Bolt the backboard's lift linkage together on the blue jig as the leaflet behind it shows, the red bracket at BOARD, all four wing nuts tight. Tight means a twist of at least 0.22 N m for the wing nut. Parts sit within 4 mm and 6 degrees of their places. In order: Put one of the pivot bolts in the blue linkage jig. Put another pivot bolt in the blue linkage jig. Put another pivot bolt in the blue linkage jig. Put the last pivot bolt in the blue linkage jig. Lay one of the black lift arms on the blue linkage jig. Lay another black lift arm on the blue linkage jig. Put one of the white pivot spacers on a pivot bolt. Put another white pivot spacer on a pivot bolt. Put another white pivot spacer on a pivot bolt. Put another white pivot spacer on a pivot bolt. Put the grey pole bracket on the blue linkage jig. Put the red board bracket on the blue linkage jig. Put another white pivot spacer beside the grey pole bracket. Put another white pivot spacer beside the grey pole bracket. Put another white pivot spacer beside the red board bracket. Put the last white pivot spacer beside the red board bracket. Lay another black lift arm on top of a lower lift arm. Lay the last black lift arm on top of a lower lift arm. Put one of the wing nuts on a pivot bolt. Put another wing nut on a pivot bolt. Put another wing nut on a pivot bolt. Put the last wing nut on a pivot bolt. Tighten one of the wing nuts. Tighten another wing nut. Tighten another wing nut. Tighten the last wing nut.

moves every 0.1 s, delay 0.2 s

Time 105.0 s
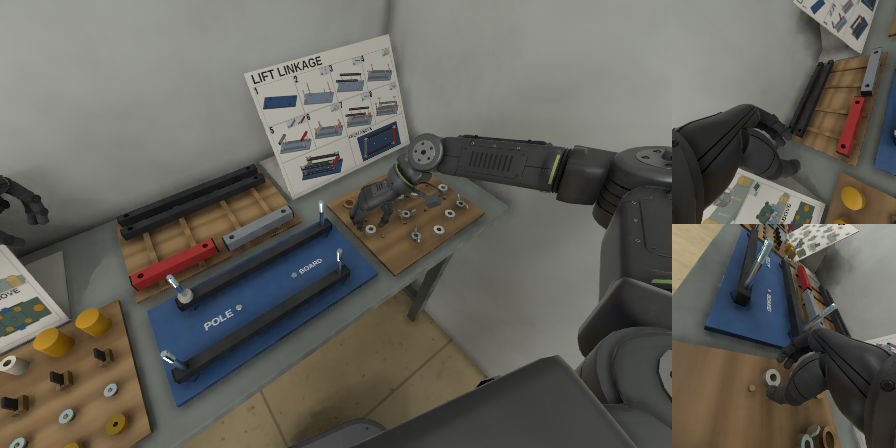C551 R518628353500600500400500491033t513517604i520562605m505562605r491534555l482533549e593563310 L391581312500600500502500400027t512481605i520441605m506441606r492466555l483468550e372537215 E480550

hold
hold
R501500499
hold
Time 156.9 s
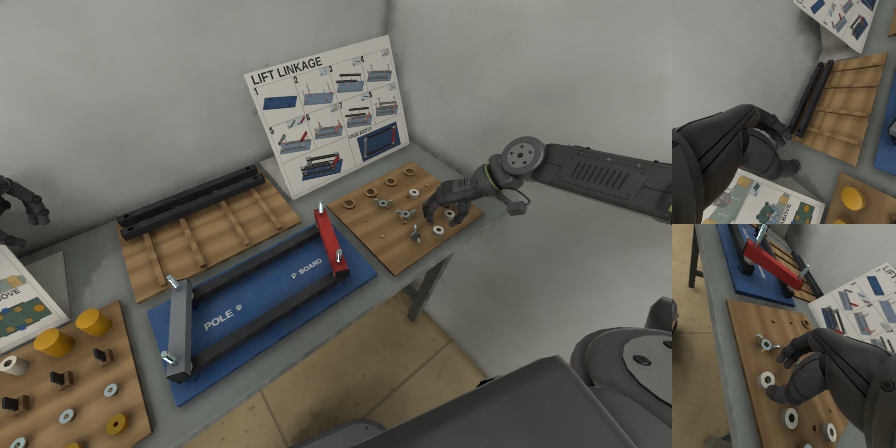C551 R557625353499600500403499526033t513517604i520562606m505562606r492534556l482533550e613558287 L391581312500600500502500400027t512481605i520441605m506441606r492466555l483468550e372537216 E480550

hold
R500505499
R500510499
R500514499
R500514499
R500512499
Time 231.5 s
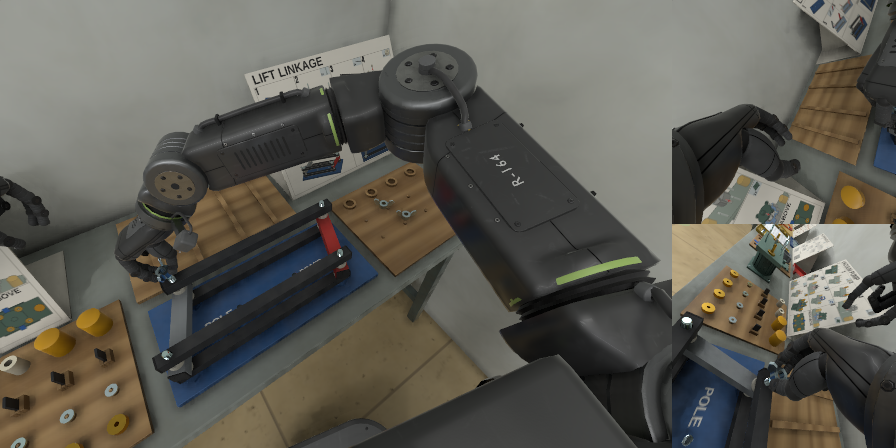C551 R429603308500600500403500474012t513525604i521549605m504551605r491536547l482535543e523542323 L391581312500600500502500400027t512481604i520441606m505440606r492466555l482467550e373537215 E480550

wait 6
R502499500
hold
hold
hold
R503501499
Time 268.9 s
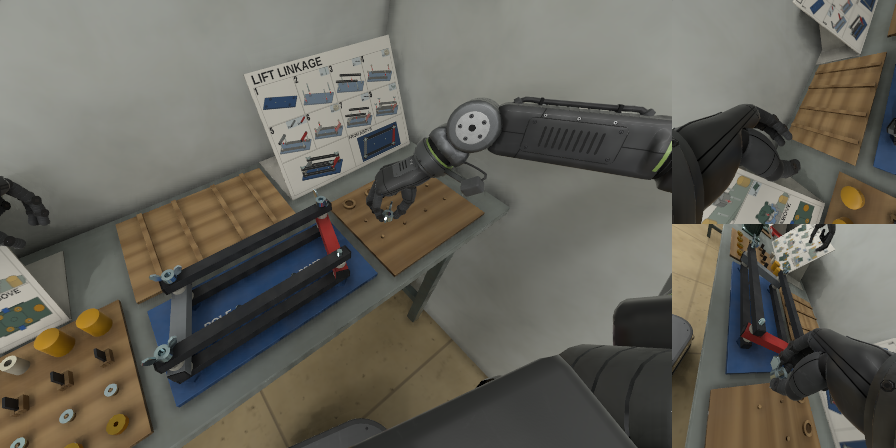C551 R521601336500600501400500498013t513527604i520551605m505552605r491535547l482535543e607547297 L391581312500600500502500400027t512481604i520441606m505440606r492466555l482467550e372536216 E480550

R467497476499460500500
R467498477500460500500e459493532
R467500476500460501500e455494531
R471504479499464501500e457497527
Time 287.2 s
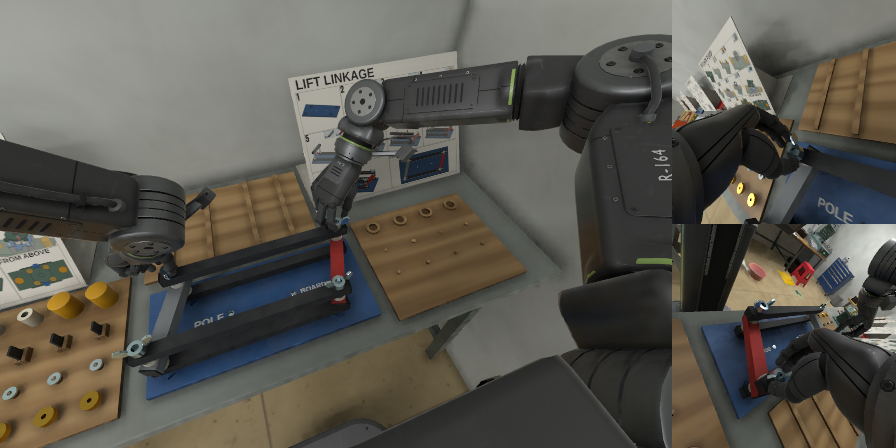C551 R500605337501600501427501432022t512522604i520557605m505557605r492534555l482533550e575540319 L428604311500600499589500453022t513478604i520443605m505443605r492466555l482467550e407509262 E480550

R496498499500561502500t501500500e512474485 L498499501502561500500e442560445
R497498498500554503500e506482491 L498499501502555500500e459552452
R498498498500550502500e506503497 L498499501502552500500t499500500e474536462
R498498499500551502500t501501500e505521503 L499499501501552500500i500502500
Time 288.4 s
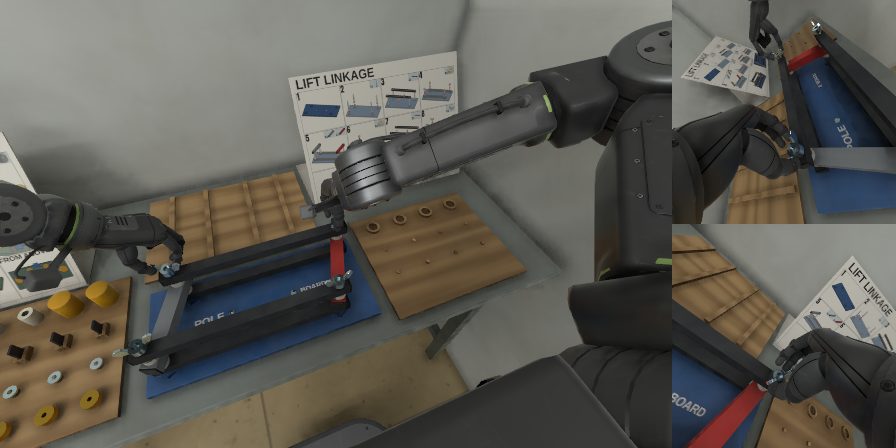C551 R498605337499600499470501595023t513521605i520557605m505557606r492534555l482533550e574534319 L427604313498600499420498440023t513479604i520443606m505443605r492466555l482467550e375543238 E480550

R502497502501562498500e422457482 L504498499500561498500e526498547
R502496501501538498500 L503498499499537498500i500503500
R501497499501517499500 Lt499499500
Rt502502500m500499499
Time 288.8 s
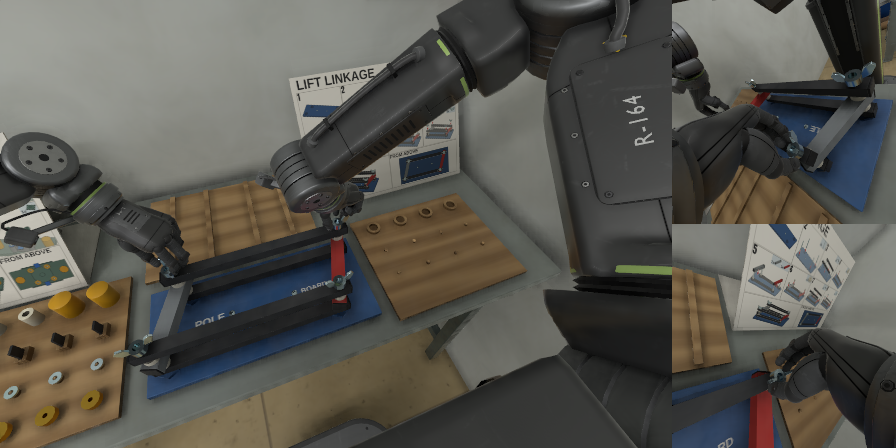C551 R498605338499600499558501581022t512522605i520557605m505556606r492534555l482533550e545515317 L429605313500600501404499528023t513478605i520443606m505443605r492466555l482467550e383546254 E480550

L501498499500501501500i500502499
L501499499t499498500
L501499499
R501498499500494500500e499496497 L501498499500495500500i500501499
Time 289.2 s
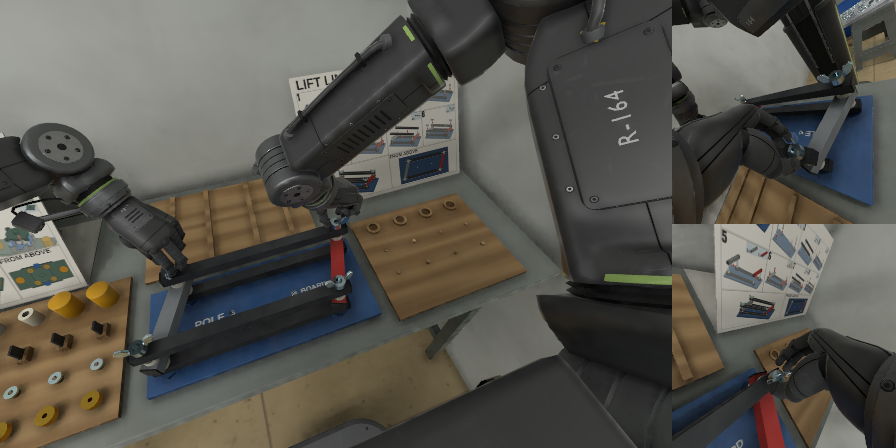C551 R498605338500600500569500572022t513522605i520557605m505556605r492534555l482533550e540513315 L429604313500600500409500541023t513479605i520444606m505443605r492466555l482467550e384545257 E480550

R501496499500473500500t501502499m501499499e511488492 L500495499500476500500t499497499
R501492498500450500500m501499500e533488493 L499492499500455500500e482492467
R500489496500433500500m501500500e567507502 L499489498500440500500t499498499i500499500e479486456
R500487495500427500500t499500500m500501501e593534508 L499487498501434500500t501501500e480482454
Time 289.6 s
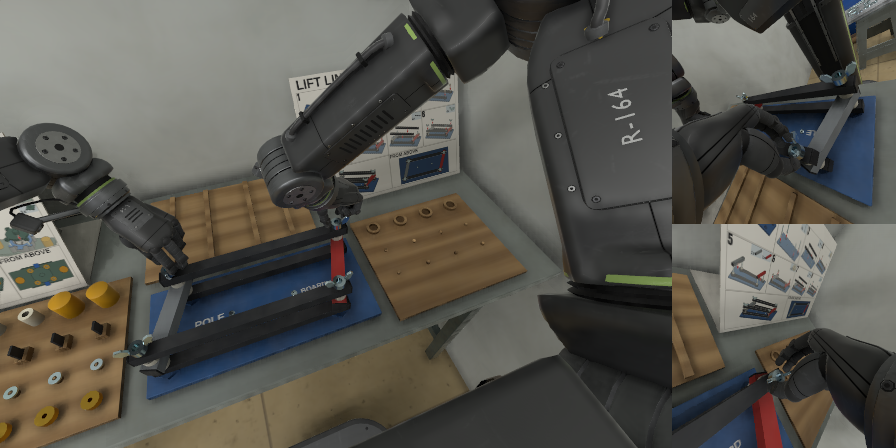C551 R498604338500600500562500578022t513522605i520557605m505556605r492534555l482533550e541511314 L429604312500600500406500534021t512478605i520445605m505443605r492466555l482467550e384545255 E480550

R501488496500426501500t499499500e604557506 L500488499501433500500e486478457
R503490498501427501500e599567497 L500489499501434499500e491479463
R505493500501431501500t499499500e579557488 L500492498501438499500t500501500e497475474
R505496500501434501500e555536484 L501495497501441498500e499485484
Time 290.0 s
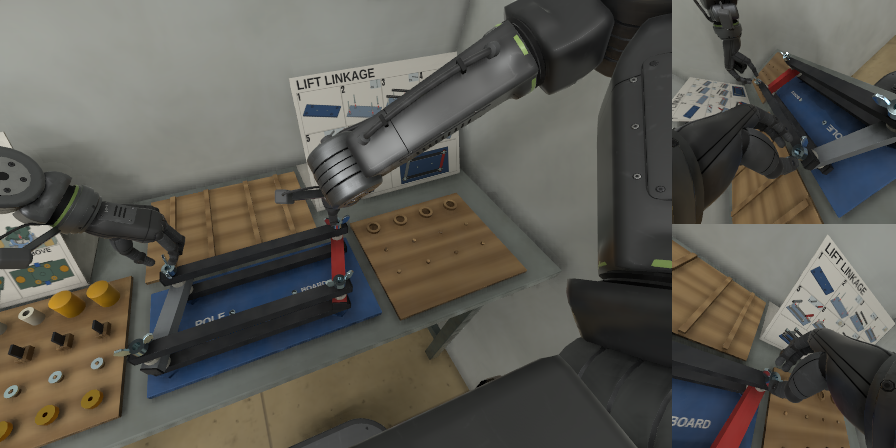C551 R498601337501600498497502600020t513523604i520557605m506556605r492534555l482533550e567518316 L428601313498600500404498472020t512476604i520444605m505443605r492466555l482467550e377539241 E480550

R504498500501437502500 L501497497501444499500e498497492
R502498500501439503500e520522493 L501498498501446499500
R501498501501440503500e511533501 L500498499502445500500
R502498502500436502500e501541509 L500499499502442500500
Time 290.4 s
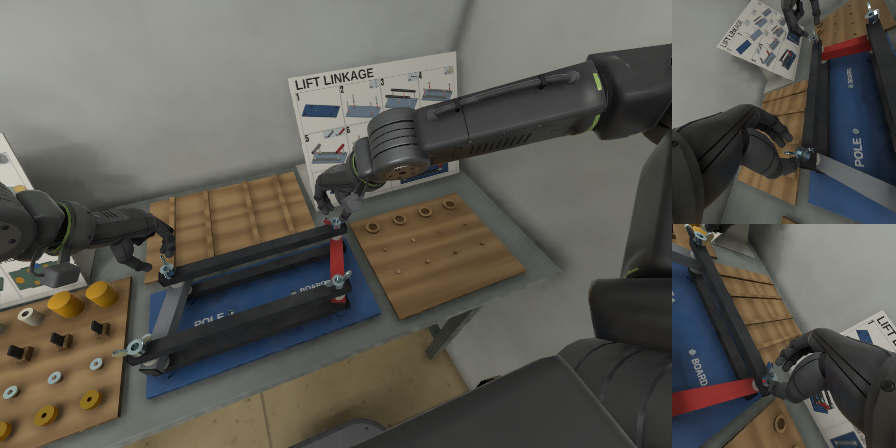C551 R498599336503600499420503560022t512523604i520557605m506557605r492534555l482533550e587532312 L427599312499600499454498411022t512478604i520444605m505443605r492466555l482467550e375533233 E480550

R503499501499431502500 L501499499501437500500
R502499500498426502500e470524522 L501499499501433501500e529477551
R501499499498425502500e457512525 L501499498500433501500e544461557
R500499499498430502500 L501499498500437502500e555451554
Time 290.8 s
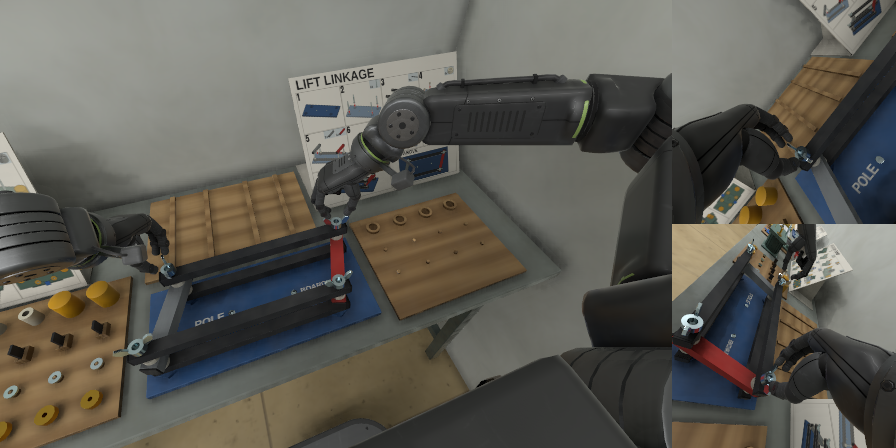C551 R499599337503600501400503501022t512523604i520557605m506557605r492534555l482533550e589543314 L428599312500600499510499400022t512478604i520444605m505443605r492466555l482467550e378533240 E480550

R500501498498435501500e447490521 L501498498500442502500e560451546
R500505498498447501500e446470515 L501499497500444502500e565455540
R500511499499466500500e459471509 L501500497499441502500e572460536
R500514500500494499500e483484502 L501504498499444502500e568471532
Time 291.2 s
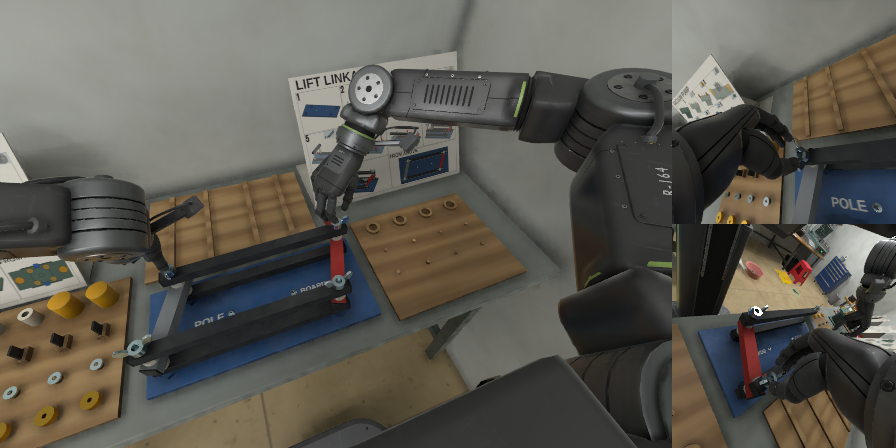C551 R500600337500600501440501420022t512522604i520557605m506557605r492534555l482533550e575546321 L428599311502600500580499440022t512478604i520444605m505443605r492466555l482467550e393519256 E480550

R500512499500528499500e515496495 L501511499500461502500e548489525
R500507498500554499500e542508487 L502515500500489501500e524499515
R499502498500569500500e554507480 L500513499500522501500e501499500
R498499497500573501500 L498507498499546500500
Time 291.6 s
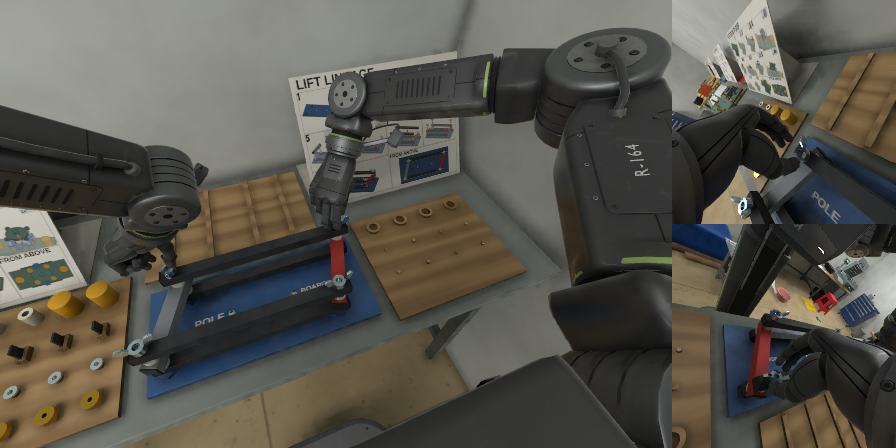C551 R500603337500600500460500408022t512522604i520557605m506557605r492534555l482533550e568538322 L429600311501600500600499493022t512478604i520444605m505443605r492466555l482467550e414508267 E480550

R498497497500571502500 L498502497499557500500e462504476
R497497498501567502500e524479481 L498500498500558500500e444519469
R496498498500561502500t501500500m499499499e512475486 L499500500500554500500e436532466
R496498498500554502500m499498499e505483492 L499500501501550500500e438539463
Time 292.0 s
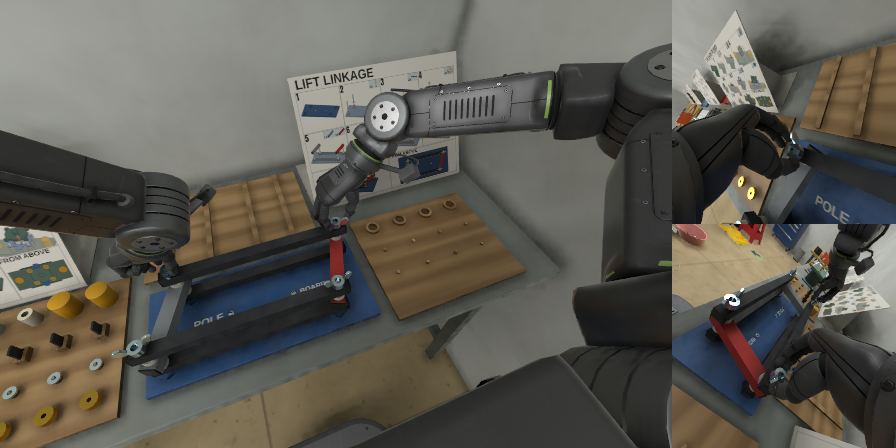C551 R499605337502600501404502471022t512522604i520557605m506558606r492534555l482533550e583538316 L428604311500600500592500461022t512478604i520444605m505443605r492466555l482467550e410508264 E480550

R497498498500550502500m499498499e501492497 L499500501501547500500e444542461
R498498499500554502500 L499500500501549500500e447547455
R497497501501561502500 L499500500500554500500i500500501e452550451
R497497502502568501500 L499500500500559499500e461551453
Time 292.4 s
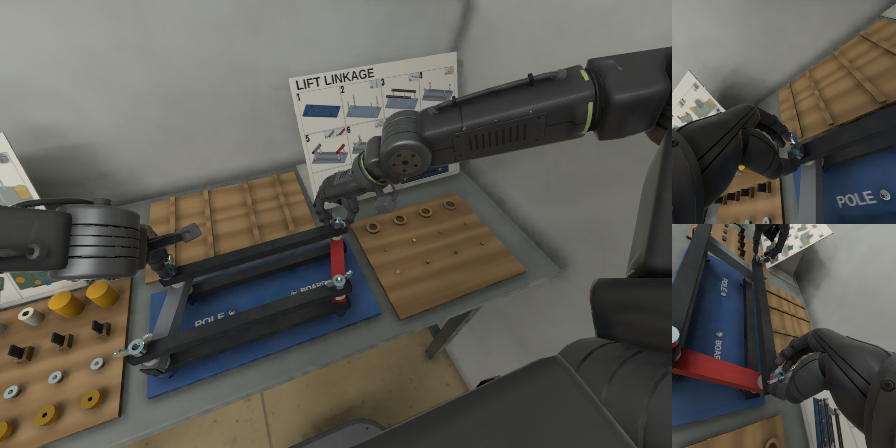C551 R499605337502600499407502536023t512522604i520557605m505558605r492534555l482533550e587532312 L428604312500600499553500415022t513478604i520443605m505443605r492466555l482467550e390519253 E480550

R497497503502571501500t502500501m500498500 L498500500500563499500e472542460
R498498503502571501500e441487522 L498500501501563499500
R499499502502568500500m500498499e428471515 L499499502502561499500i501502499
R500499501501567499500t502502500e416454503 L500498503502559498500
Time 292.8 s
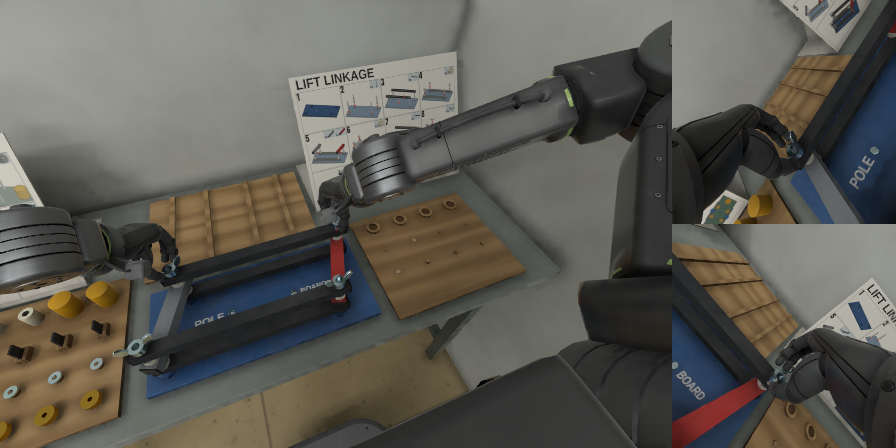C551 R498605337501600498456502590023t512521604i520557605m505557605r492534555l482533550e579532317 L428605312499600497490497401023t513478604i520442606m505443605r492466555l482467550e377534238 E480550

R501499501501569498500e410448491 L501498503502561498500
R502498501501567498500e414453482 L502497502501565497500i500502499
R501497501501548499500t501503499m499499500e439469483 L503497501501568497500i500502500
R501497500501526499500 L505497500500568497500
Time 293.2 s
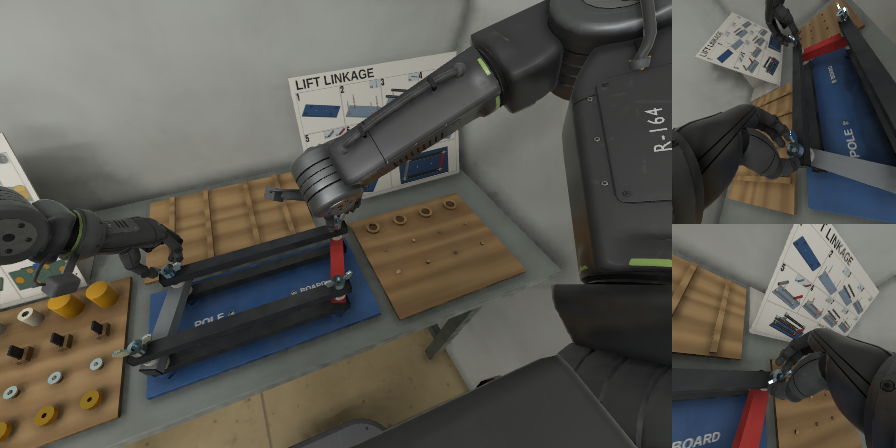C551 R498605338499600499533502594023t513521605i520557605m505556605r492534555l482533550e554520319 L427605312497600498427497431023t513478604i521443605m505443605r492466555l482467550e375539236 E480550

L506498500500568498500i499503500e522514549
Rm500499500 L506498499500563498500e526500547
L504498499500544499500t499499500i499503499
L502498499500523500500
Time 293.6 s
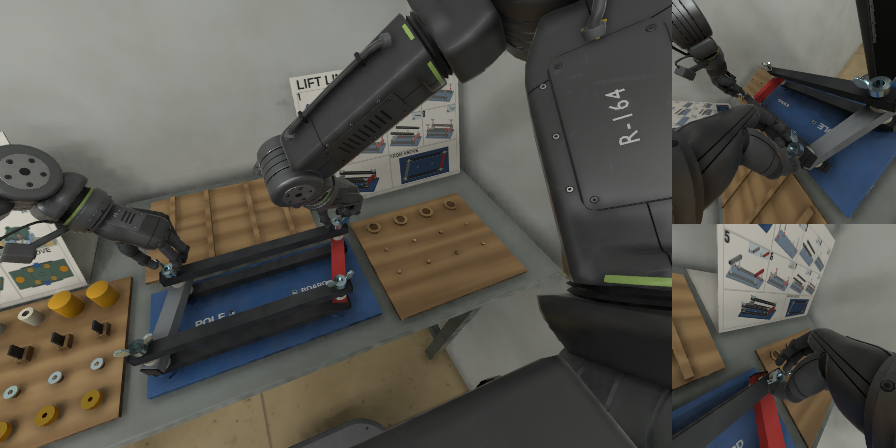C551 R499605338500600500568500573022t513522605i520557605m505556605r492534555l482533550e540512315 L428605313499600500400499493023t513478604i520442606m505443605r492466555l482467550e380546249 E480550

hold
hold
Lt499497500i501501500
Rm501499500
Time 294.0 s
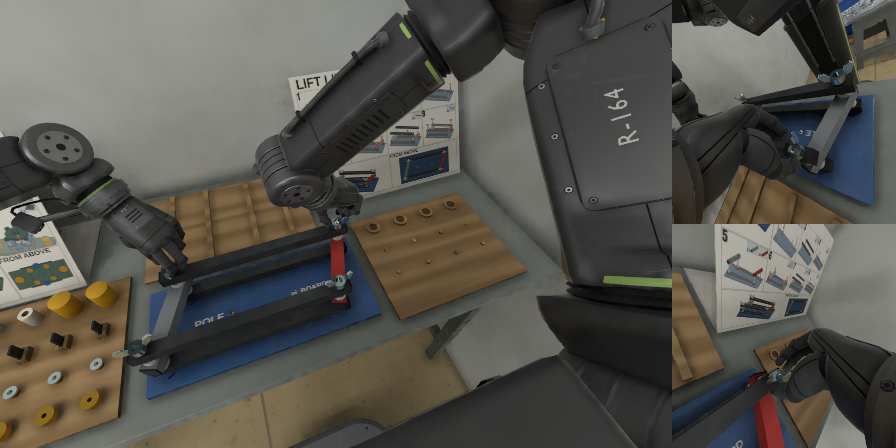C551 R498605338500600500569500572022t513522605i520557605m505556605r492534555l482533550e539512314 L429604312500600500409500540023t513480605i519445605m505443605r492466555l482467550e384545257 E480550

R501497499500485500500e505492496 L500497499500485500500i501500500
R501494499500461500500 L499494499500461500500
R501490497500440500500m500501500e550495498 L499490499500440500500e478488457
R500488495500429500500e582519506 L499487498500429500500i500499500e478481450
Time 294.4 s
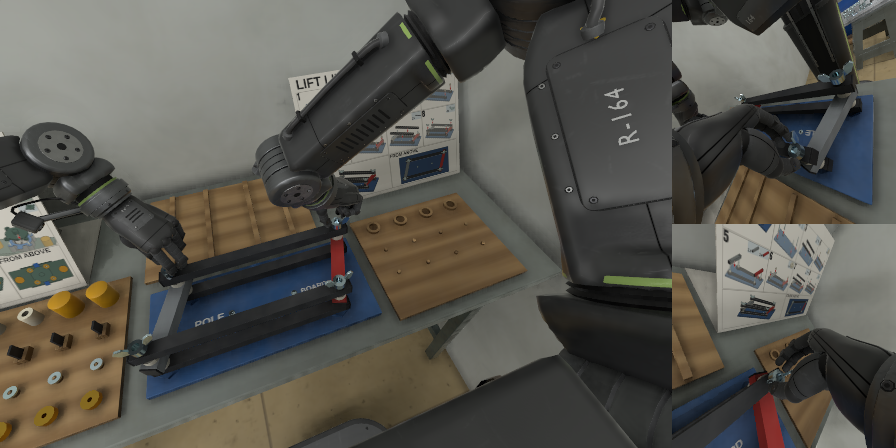C551 R498605338500600500569500573022t513522604i520557605m505556605r492534555l482533550e539512314 L429604313500600500409500540022t513479605i520444605m505443605r492466555l482467550e384545256 E480550

R501488495500428501500t499500500e598543508 L500487498501428499500t501501500e485475453
R502489497501432501500t499499500e597557503 L501488499501432499500
R503491499501437501500e585560496 L501490499501437499500
R503494500501442501500e568556490 L501493497501442498500e502474483
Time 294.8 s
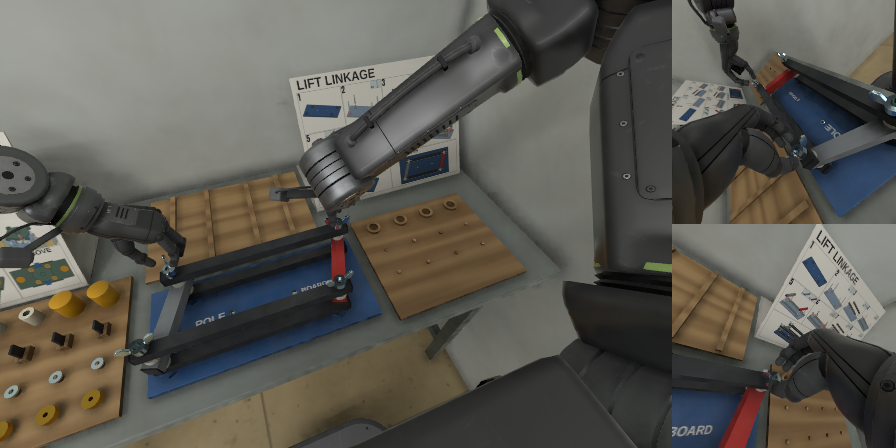C551 R498601337501600499498501600021t513523604i520557605m506557605r492534555l482533550e562515315 L428601313498600499406498465021t512477605i520444605m505443605r492466555l482467550e377539242 E480550

R503497500501445501500e549541488 L501496496501446499500e498495490
R503499500500446501500 L501499496501446499500e494517497
R502499500500445502500 L500498499502444500500e498518510
R502499500500442502500e512525498 L499498500502440500500
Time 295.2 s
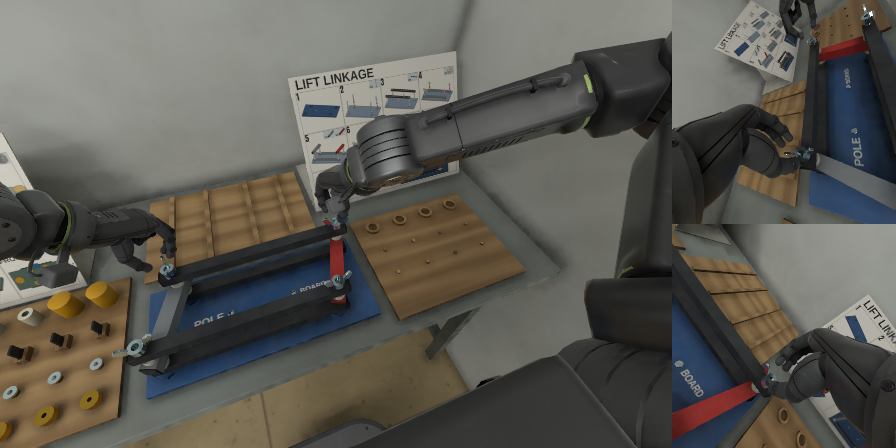C551 R498599337502600499433502574022t513522604i520557605m506557605r492534555l482533550e585532313 L428599312499600498451498413022t513478605i520444605m505443605r492466555l482467550e376530234 E480550

R502499501500438502500e503536506 L500498500502435500500e516493538
R503499501499432502500 L502499499501430501500e531472552
R503499500498427502500 L503499498501427501500e552450561
R501498499498424502500 L502499498500425502500e572437562
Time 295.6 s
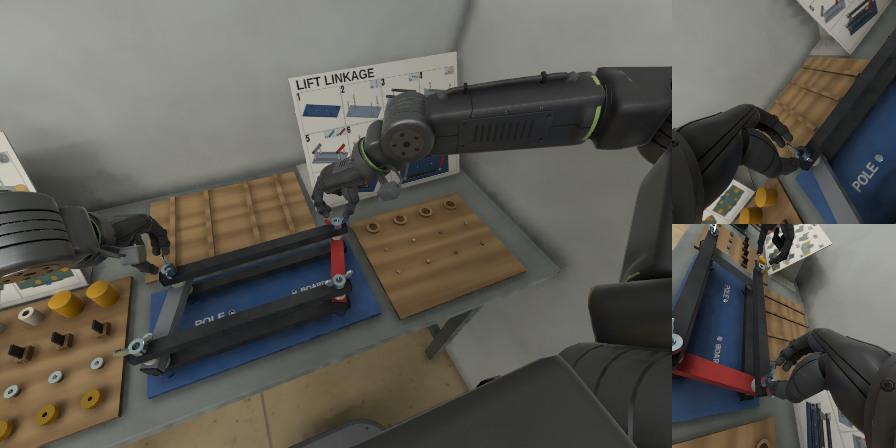C551 R499599337502600501401502517022t513522604i520557605m506557605r492534555l482533550e590540312 L428599312501600499517499402022t513478605i520444605m505443605r492466555l482467550e378533240 E480550

R500499499498427502500 L500499497500428503500e581439554
R499501498498434502500e449497523 L500499497500434503500e582450543
R499503498498442501500e444470517 L500501498500442502500e570468533
R499509499499461500500e455467510 L501508498500460502500
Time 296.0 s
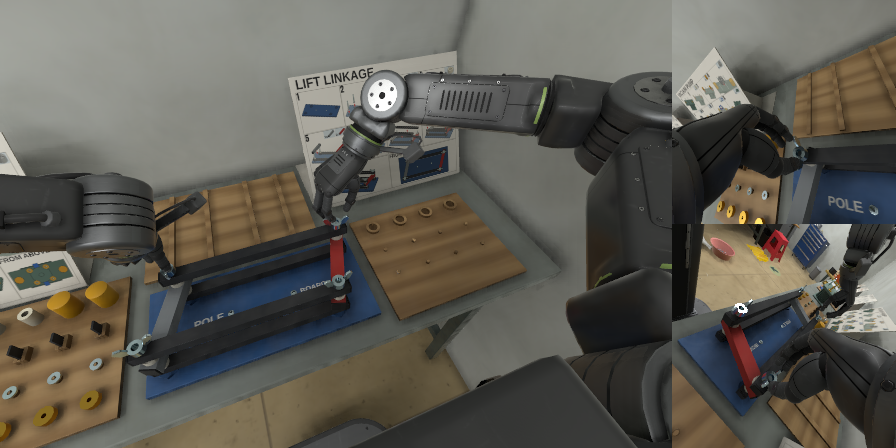C551 R500599337501600502422502437022t513522604i520557605m506557605r492534555l482533550e580547319 L428599311502600500585498448022t513478605i520444605m505443605r492466555l482467550e397516258 E480550

R500514500500484500500e474480505 L500515499500482501500
R499513499500518499500e506494497 L499515499499517501500
R499509497500546499500e535505489 L498509499499547500500
R500503497500565500500e551508482 L499503498499566500500e450510470
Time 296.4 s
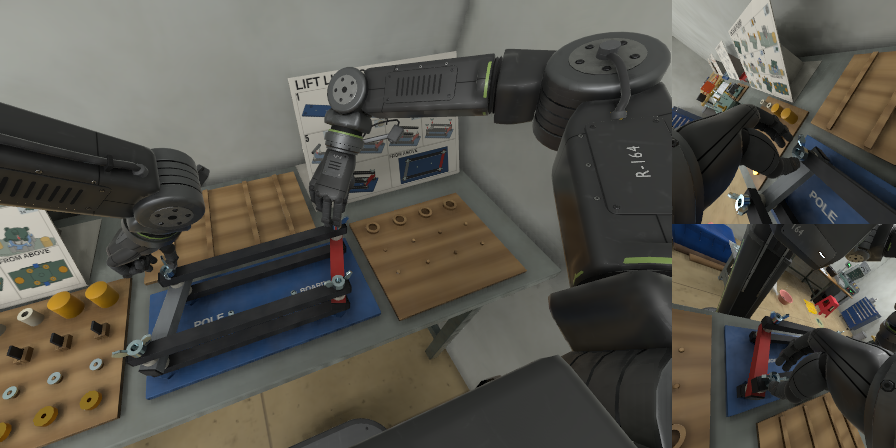C551 R500603337499600500463500407022t513522604i520557605m506557605r492534555l482533550e566539323 L428602311500600501600500497022t513478605i520444605m505443605r492466555l482467550e415509267 E480550

R499499497500573501500 L500500498500573499500e423533456
R498497497500572501500e543493477 L500500499501572499500e414553448
R496498498500569501500 L498500500501568500500i499501500e422562443
R496498499500563502500m499498499e515475484 L497500500502562500500i499502500e439560444
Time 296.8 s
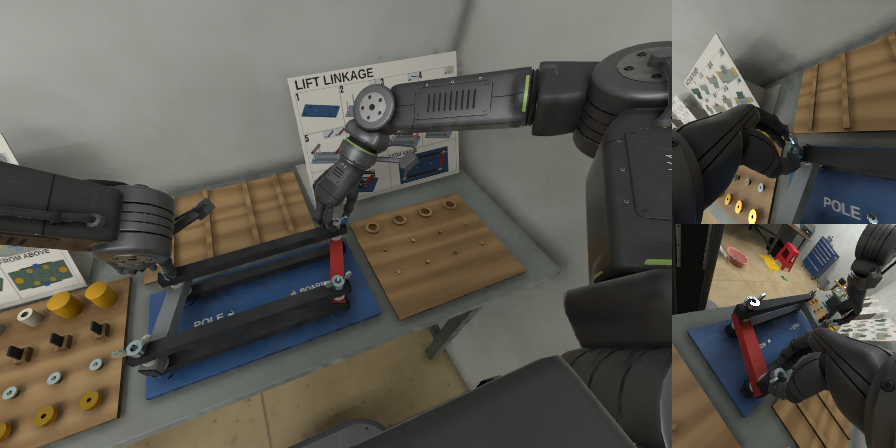C551 R500605337501600501416502446023t512522604i520557605m506558606r492534555l482533550e579540318 L428604311500600499579499438023t513478605i520442605m505443605r492466555l482467550e401512260 E480550

R497498498500556503500e507480490 L498499501502556500500e456553450
R498498498500551503500 L498499501502552500500e471541460
R498498499500550502500m499498500 L499499501501551500500t499500499i500503499
R498497500501552501500 L499499500501552499500
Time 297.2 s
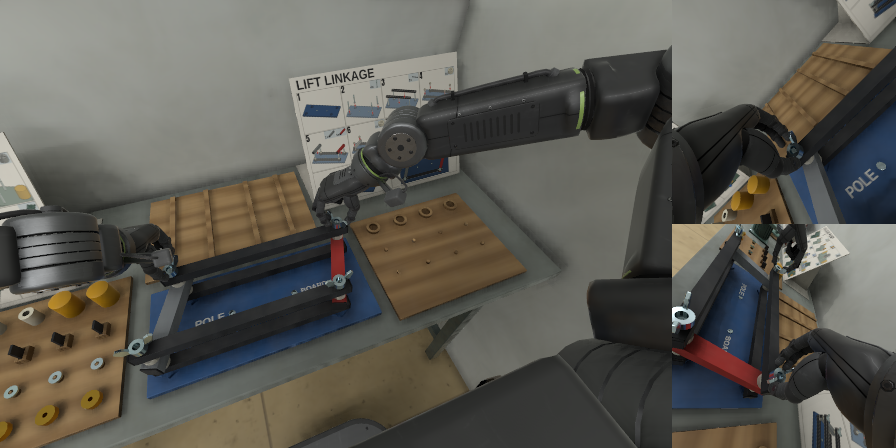C551 R499605337502600500402502519023t512522604i520557605m505558605r492534555l482533550e587533313 L428605312500600499516499401023t513478605i519442606m505443605r492466555l482467550e380531243 E480550

R498497501501554501500t501500500m500497500 L500499501501553499500t498499499
R498497502502556501500 L500498502502555499500i501502500
R498498503502558501500t502500500 L500498503502558499500
R498499502501561501500m500498499e449492520 L501498502501561498500t499499500
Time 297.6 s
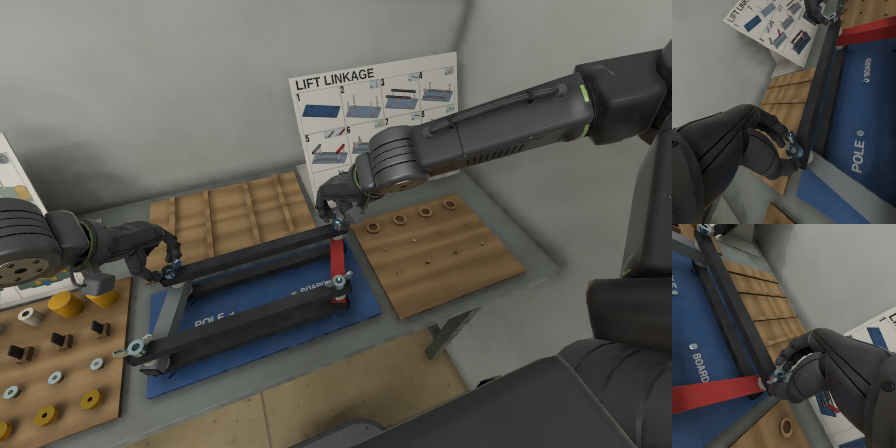C551 R499605337501600499429502571023t512522604i520557605m505557606r492534555l482533550e585533314 L428605312499600498457498410023t513478604i519443605m505443605r492466555l482467550e376536235 E480550

R499499501501567500500t502501500e430471515 L503498501500567498500
R500499501500572499500t501502500e412451504 L504498500500572497500
R502499501501575498500e403443491 L504498499500576497500i500503499
R502498502501569498500t501502500e411451482 L504498499500569497500t499499500e527505551
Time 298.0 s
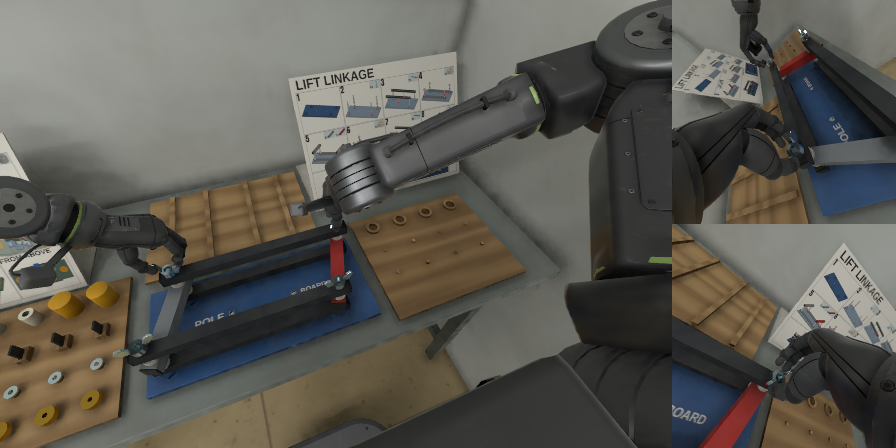C551 R498605338499600499482501598023t513521604i520557605m505556605r492534555l482533550e570530320 L428605313497600499414497450022t513478604i520443606m505443605r492466555l482467550e376543241 E480550

R502497501502548499500t501502500 L504498499500547498500e522499537
L503497499500524499500
Rt501503500m499500500e488496496 Li499502500
Lt499499500
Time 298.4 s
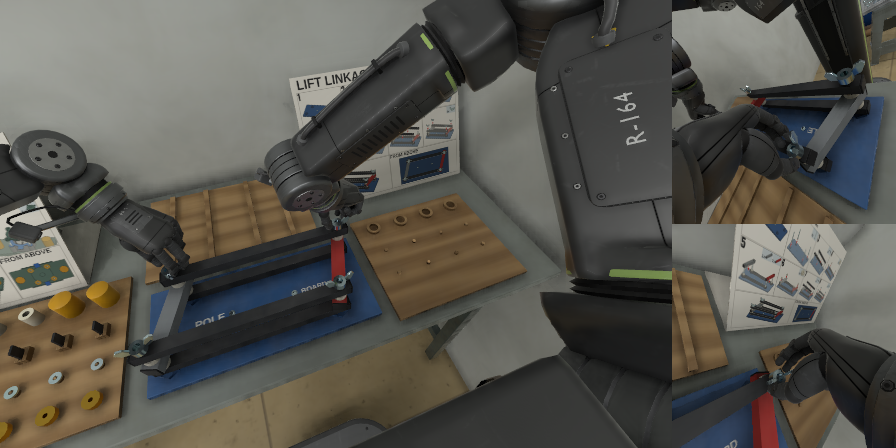C551 R499605338499600500564501577023t512521605i520557605m505556605r492534555l482533550e543514316 L429605312500600500406500535022t512478604i520444605m505443605r492466555l482467550e384546255 E480550

L501499499
R500499499
Rm500500499 L501499499500499501500t499498500i500501500
R501497499500483500500m501500499e505491495 L500497499500482501500i501500500
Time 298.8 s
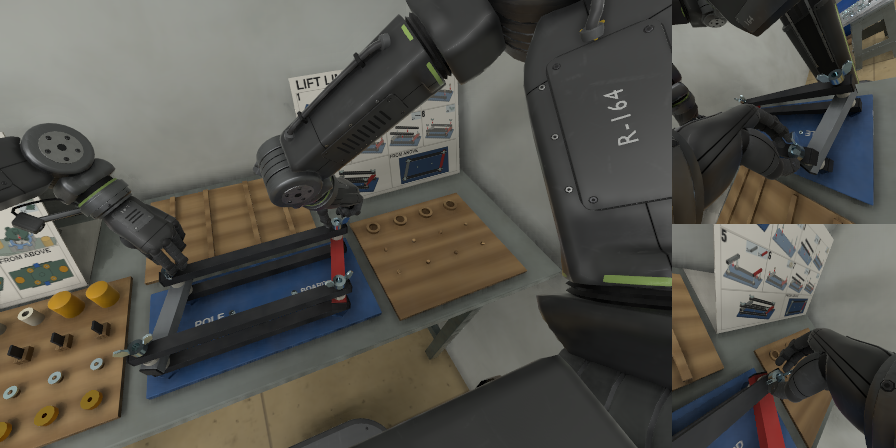C551 R498605338500600500569500572022t512522605i520557605m505556605r492534555l482533550e540513315 L429604313500600501409500541022t512479605i520445605m505443605r492466555l482467550e384545257 E480550

R501493499500458500500t502502499 L499494499500458501500
R500490497499438500500m501500500e553497498 L498490499500438500500i500499500e478488456
R500488494500428500500m500500501e584522506 L499487498500429499500t501500500e479482450
R501489495500440500500t499500500e582535508 L500488499501440498500t501501500e486481460
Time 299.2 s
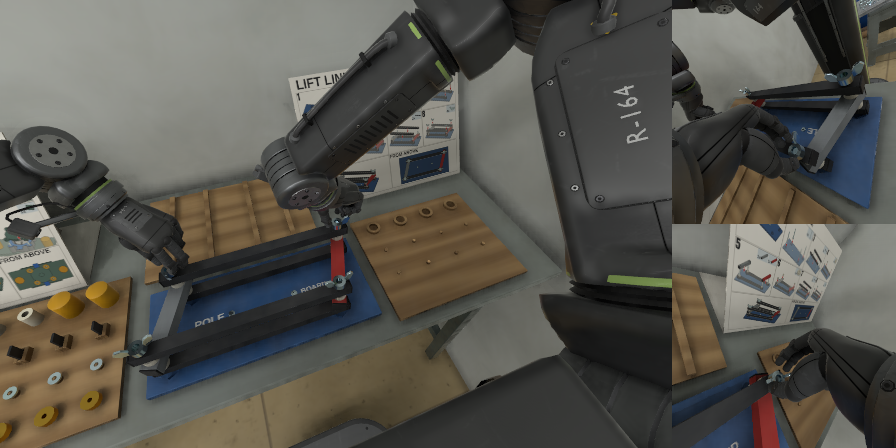C551 R498604338500600500555500583022t513523605i520557605m505556604r492534555l482533550e542510313 L429604312499600500403499524021t512477605i520445605m505443605r492466555l482467550e382544253 E480550

R502493499501463501500t499498500 L502492500501463498500i500499500e493489477
hold
R500500500
hold
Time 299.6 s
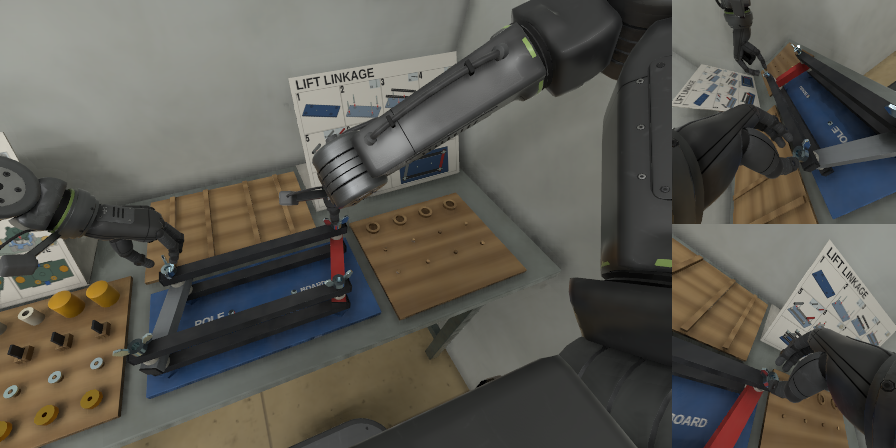C551 R498601338500600499489501599021t513523604i520557605m505557605r492534555l482533550e565517315 L428600313499600500410499456022t512478605i520444605m505443605r492466555l482467550e376538240 E480550

hold
hold
R501497498500480500500e527518499 L500497499500480501500
R501494497500460500500e551537496 L499494499500460501500
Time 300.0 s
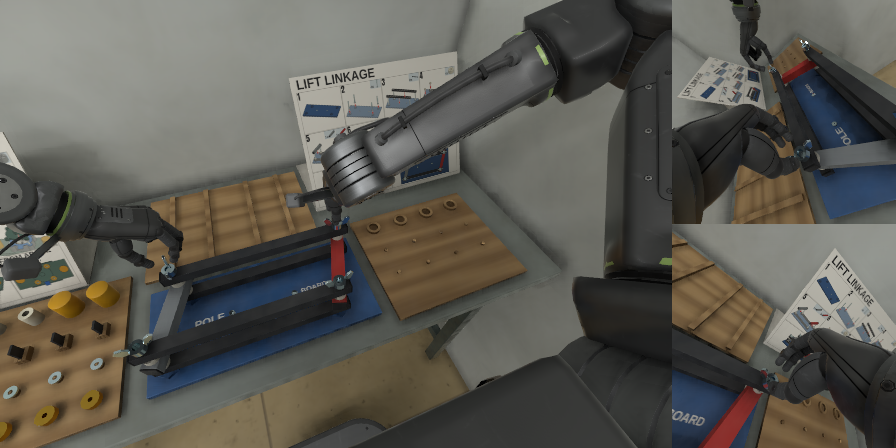C551 R498601337500600500485500599022t513522604i520557605m505556605r492534555l482533550e568518315 L428601313500600500412500453022t512478605i520443605m505443605r492466555l482467550e376538239 E480550

R502494497500447500500e561547492 L500493497500447500500e505466486
R505495498501446501500e551538488 L503494496500447499500e503478490
R505498499501447501500e535522487 L503497496500449499500e499501496
R502499499501447501500e522512490 L500499498501448500500e496518503
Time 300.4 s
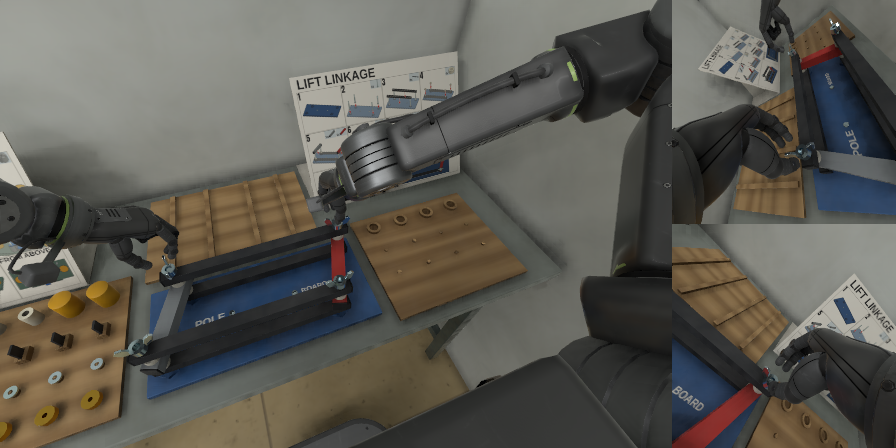C551 R498600337501600499452502588022t513522604i520557605m505556605r492534555l482533550e580527314 L428600313498600499434498425022t512478605i520443605m505443605r492466555l482467550e377532235 E480550

R500499500500445501500e515519496 L499499499502444500500
R500498500500442502500e509534503 L499498500502441500500
R502499501500437502500 L501498499502436500500e520489542
R504499500499432502500 L503499499501432501500e535469554
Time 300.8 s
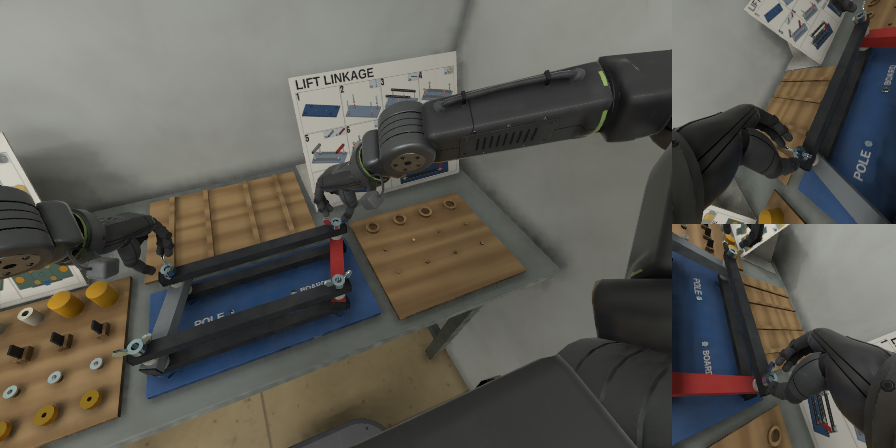C551 R499599336502600500410502543022t513522604i520557605m505556605r492534555l482533550e589534311 L428599311500600498489498401022t512478605i520443605m505443605r492466555l482467550e376533235 E480550

R502499500499428502500 L503499498500428501500e556449561
R501498499498426502500 L501499498500426502500e574438559
R500499499498430502500 L500499497500430503500e582442550
R499501498498435502500e447494522 L500500497500436503500e580454540
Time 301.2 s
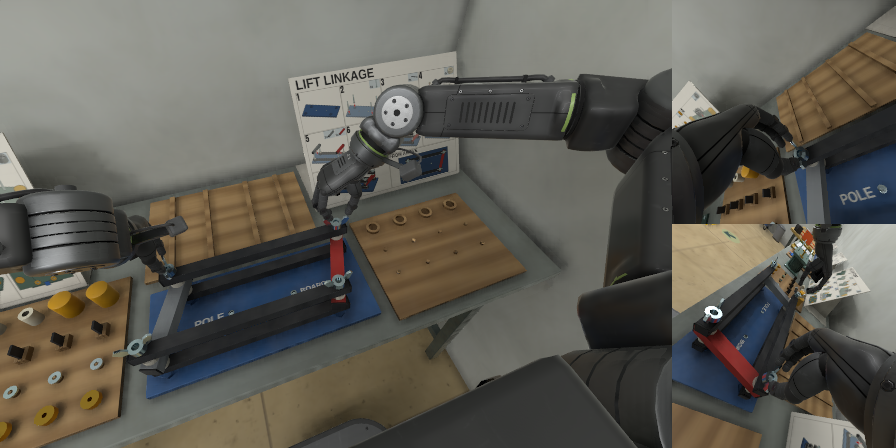C551 R500600337502600501405503469022t513522604i520557605m505556605r492534555l482533550e586544315 L428599311502600499561498421022t512478605i520443605m505443605r492466555l482467550e386525251 E480550

R499505498499447501500e447471515 L501503498500447502500e563474531
R499512499500466500500e459472509 L500511498500466501500
R499515499500493499500e482485503 L499516498499492501500
R499512499500527499500e514497495 L498513499499526500500
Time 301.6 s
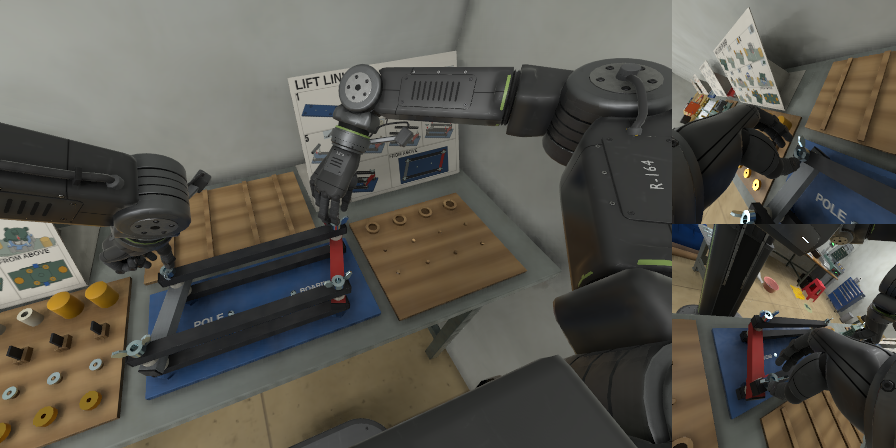C551 R500600337500600500447500415022t513522604i520557605m505556605r492534555l482533550e570543322 L428600311501600500597499477022t512478605i520443605m505443605r492466555l482467550e410509264 E480550

R499507497500554499500e541505487 L499507499499553500500e473500481
R500502497500569500500e554507480 L500502499500569500500e442516466
R499498497500573501500 L500500498500573500500e421539454
R497497498500571501500e540492477 L499500499501571499500e417555446
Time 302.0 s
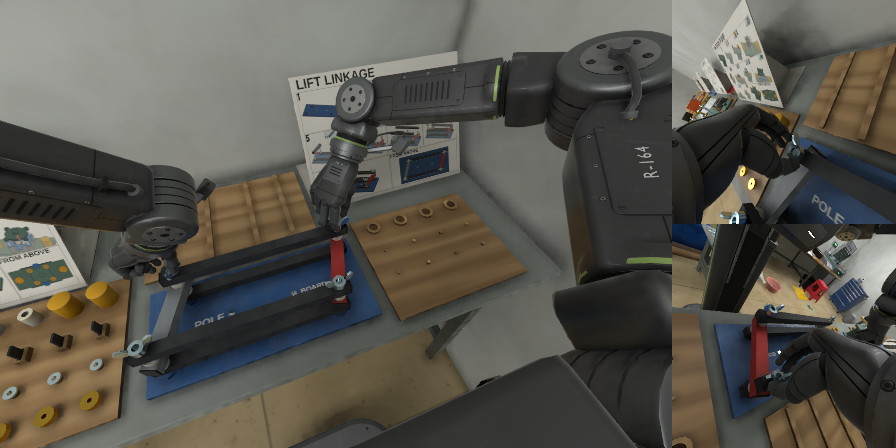C551 R500605337501600500440501420022t513522604i520557605m505556605r492534555l482533550e572539321 L428604311500600500596500470022t512478605i520443605m505443605r492466555l482467550e412509265 E480550

R496498498500567501500 L498500500501567499500i500502500e426563441
R497498498500561502500e512476486 L498499501502561500500e444559445
R498498498501555502500t500501501e506483491 L498499501502556500500i500503500e460551452
R498498498500552502500 L498499501502553500500i500503499
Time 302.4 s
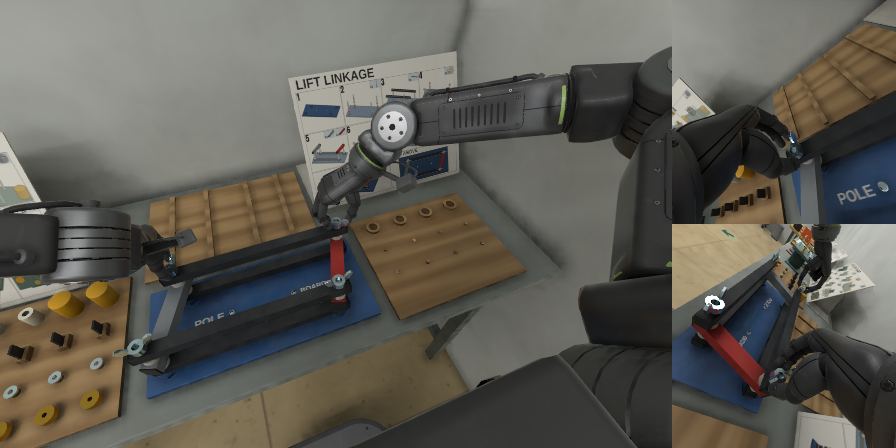C551 R500606337503600500401503490023t512522604i520557605m506558606r492534555l482533550e586537314 L429605311500600498543498410023t513478605i520442606m505443605r492466555l482467550e386523250 E480550

R498498499501553502500t501501501m500498499 L499499501501553499500
R498498501501555502500 L499499501501554499500e494506486
R498497502502557502500 L500498502501556499500e495518496
R498497502502559501500m499498499 L500498502502558498500
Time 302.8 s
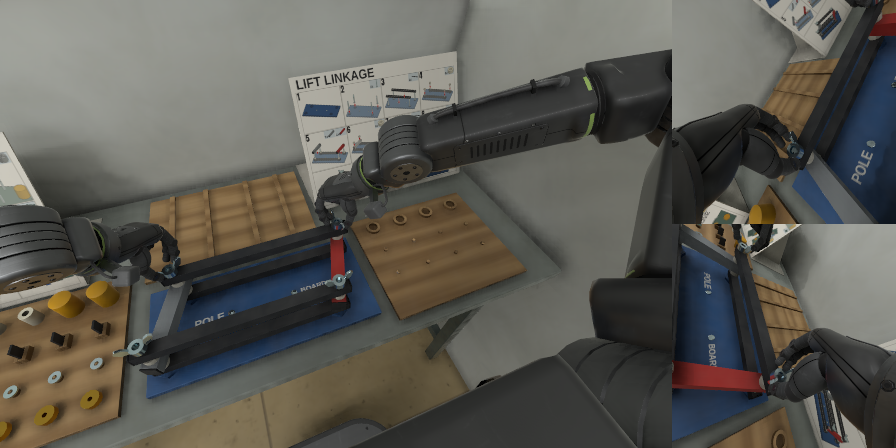C551 R499605336502600499410502544023t512522605i520557605m506558606r492534555l482533550e587533312 L428605312499600498488498401023t513479605i520443606m505443605r492466555l482467550e376535237 E480550

R498498502502562500500t501501499e453496522 L501498502501562498500i500503500
R498499502501566500500m499498499e435478519 L502498501501566497500
R499499501501571500500t501502499e417458510 L503498501500571497500t499499499
R501499502501574499500e406446497 L504498500500575497500
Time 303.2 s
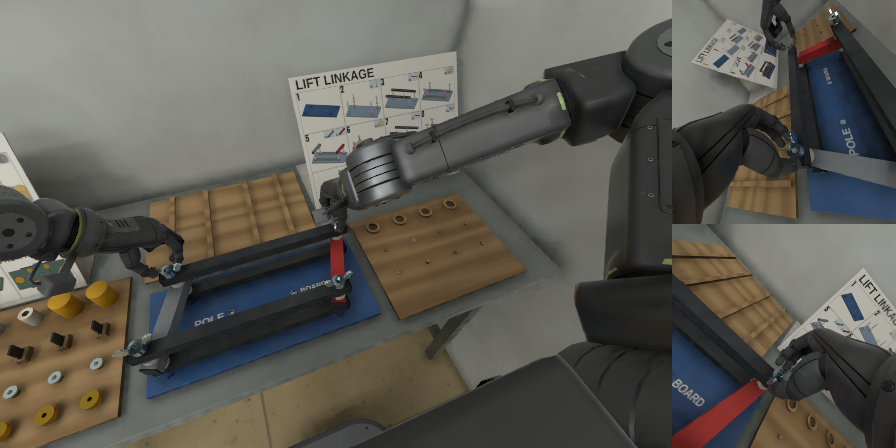C551 R498605337500600499465501594023t512521605i520557605m505557605r492534555l482533550e578533318 L428605312498600499424497436023t513479605i520443605m505443605r492466555l482467550e375542237 E480550

R502498502501575498500m500498500e404446484 L504498499500575497500t498499499i500502499e528504555
R502497501501557498500e427462482 L504497499500557498500t498499500e526496544
R501496500501533499500 L503497499500533499500e517493526
Rm500499500
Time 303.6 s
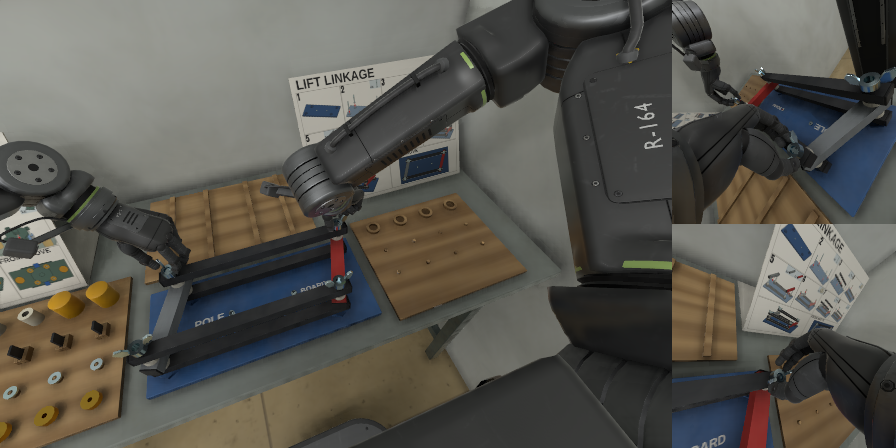C551 R498606338499600499546502589022t512522604i520557605m505556605r492534555l482533550e550518318 L429605313499600500401499514022t513478604i520444606m505443605r492466555l482467550e381547251 E480550

R502498498500504499500 Lt499498500
hold
Rt501502499 Li500501500
R500498499500491500500e500495497 L501498499500490500500
